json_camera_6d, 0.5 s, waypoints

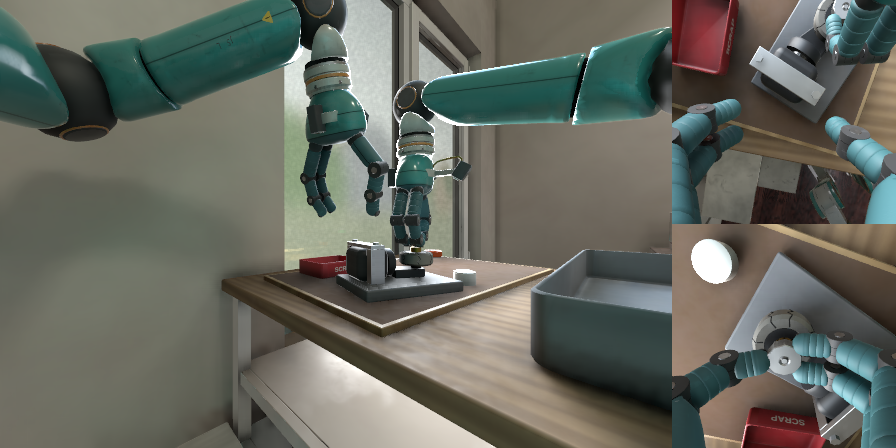R 132 37 425, 1 100 0, -55 0 -83, 15, tips 0 -18 129, 12 14 131, -12 14 131. L 16 -28 371, 16 95 26, 77 5 -64, 66, tips 0 42 146, 12 -41 147, -12 -41 146. Base. Head 8 0. Camera 113, 0 -100 0
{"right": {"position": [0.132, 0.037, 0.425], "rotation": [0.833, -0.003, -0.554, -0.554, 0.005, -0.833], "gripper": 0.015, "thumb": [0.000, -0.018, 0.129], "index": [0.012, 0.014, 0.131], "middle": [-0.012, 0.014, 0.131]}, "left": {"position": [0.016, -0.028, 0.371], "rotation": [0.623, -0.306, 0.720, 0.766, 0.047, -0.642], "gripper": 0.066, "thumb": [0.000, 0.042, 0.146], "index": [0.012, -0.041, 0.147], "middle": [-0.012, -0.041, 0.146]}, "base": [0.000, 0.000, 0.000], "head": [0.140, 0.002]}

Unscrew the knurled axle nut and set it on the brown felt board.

{"right": {"position": [0.130, 0.033, 0.425], "rotation": [0.870, -0.006, 0.493, 0.493, 0.001, -0.870], "gripper": 0.000, "thumb": [0.000, -0.011, 0.126], "index": [0.012, 0.008, 0.127], "middle": [-0.012, 0.009, 0.128]}, "left": {"position": [0.015, -0.028, 0.371], "rotation": [0.622, -0.306, 0.720, 0.766, 0.047, -0.642], "gripper": 0.067, "thumb": [0.000, 0.043, 0.146], "index": [0.012, -0.042, 0.147], "middle": [-0.012, -0.041, 0.146]}, "base": [0.000, 0.000, 0.000], "head": [0.143, 0.013]}
